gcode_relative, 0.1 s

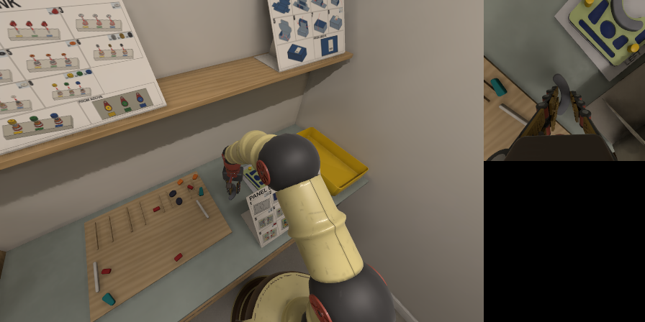R 508 342 93, -2 0 -100, 6 -100 0, 26. Base. Camera 53 212 904, 63 12 -77, 19 -98 0

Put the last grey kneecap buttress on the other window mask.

G91 G1 X24.2 Y-13.0 Z0.9 A0.2 B-0.1 C3.2 S16.4
